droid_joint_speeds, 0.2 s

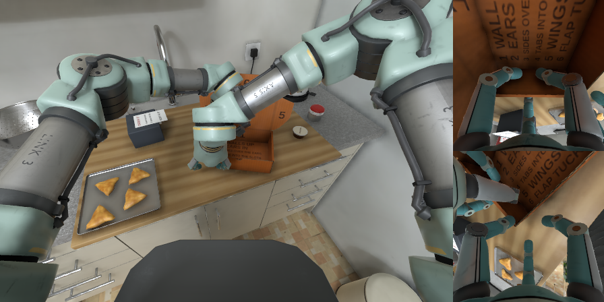R joints 115 4 -119 113 -122 65 93, 468 54 94, 39 13 -91, -92 -5 -40, 52, tips 0 -34 147, 30 17 147, -30 17 147. L joints 99 6 -110 71 -112 101 -126, 568 46 69, 3 18 -98, -92 -37 -9, 29, tips 0 23 146, 19 -10 146, -20 -12 146. Torso joints 402. Base. Head 0 47. Camera 103 0 526, 68 0 -73, 0 -100 0

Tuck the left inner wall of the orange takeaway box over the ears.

[0.08, 0.01, 0.06, -0.01, 0.12, 0.03, -0.09, 0.74, 0.000, 0.000, 0.000, 0.000, 0.000, 0.000, 0.000, 0.000, 0.000, 0.00, 0.00, 0.00, 0.01, 0.00, 0.00, 0.01, 0.79, 0.000, 0.002, 0.005, 0.000, 0.000, 0.000, 0.000, 0.000, 0.000, 0.000, 0.000, 0.000, 0.00, 0.00, 0.00]
